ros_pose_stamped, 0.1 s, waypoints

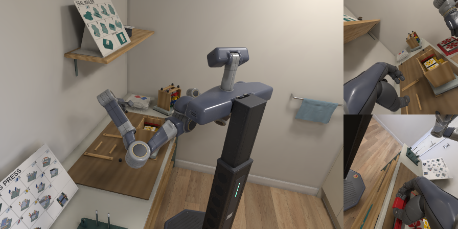R 304 1 197, 10 10 -99, -51 86 4, 24, tips 15 26 124, 23 64 126, 7 65 125, -10 43 56, -22 42 51. L 403 380 355, 18 -18 -97, -68 68 -26, 38, tips 16 -20 125, 24 -73 125, 6 -73 125, -10 -40 66, -21 -39 59. Base. Camera -642 948 1024, 65 -59 -48, -63 -77 9
right_pose: {position: {x: 0.3036, y: 0.0007, z: 0.1973}, orientation: {x: -0.264, y: 0.962, z: 0.035, w: 0.059}}
right_gripper: {position: 0.0235}
right_thumb: {thumb_x: 0.0149, thumb_y: 0.0261, thumb_z: 0.1242}
right_index: {index_x: 0.0234, index_y: 0.0645, index_z: 0.1256}
right_middle: {middle_x: 0.0067, middle_y: 0.0649, middle_z: 0.1252}
right_ring: {ring_x: -0.0100, ring_y: 0.0427, ring_z: 0.0557}
right_little: {little_x: -0.0219, little_y: 0.0416, little_z: 0.0509}
left_pose: {position: {x: 0.4030, y: 0.3800, z: 0.3548}, orientation: {x: -0.379, y: 0.916, z: -0.121, w: 0.048}}
left_gripper: {position: 0.0380}
left_thumb: {thumb_x: 0.0155, thumb_y: -0.0200, thumb_z: 0.1245}
left_index: {index_x: 0.0241, index_y: -0.0731, index_z: 0.1253}
left_middle: {middle_x: 0.0059, middle_y: -0.0730, middle_z: 0.1247}
left_ring: {ring_x: -0.0098, ring_y: -0.0402, ring_z: 0.0660}
left_little: {little_x: -0.0210, little_y: -0.0388, little_z: 0.0594}
base: {forward: 0.0000, left: 0.0000, turn_left: 0.000}

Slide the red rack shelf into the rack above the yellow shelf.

right_pose: {position: {x: 0.3008, y: 0.0128, z: 0.1934}, orientation: {x: -0.304, y: 0.950, z: 0.042, w: 0.061}}
right_gripper: {position: 0.0086}
right_thumb: {thumb_x: 0.0209, thumb_y: 0.0651, thumb_z: 0.1072}
right_index: {index_x: 0.0206, index_y: 0.0434, index_z: 0.1177}
right_middle: {middle_x: 0.0052, middle_y: 0.0479, middle_z: 0.1170}
right_ring: {ring_x: -0.0100, ring_y: 0.0418, ring_z: 0.0565}
right_little: {little_x: -0.0213, little_y: 0.0412, little_z: 0.0513}
left_pose: {position: {x: 0.4028, y: 0.3794, z: 0.3550}, orientation: {x: -0.377, y: 0.917, z: -0.120, w: 0.048}}
left_gripper: {position: 0.0393}
left_thumb: {thumb_x: 0.0155, thumb_y: -0.0202, thumb_z: 0.1245}
left_ring: {ring_x: -0.0099, ring_y: -0.0402, ring_z: 0.0658}
left_little: {little_x: -0.0207, little_y: -0.0388, little_z: 0.0594}
base: {forward: -0.0001, left: 0.0004, turn_left: -0.002}
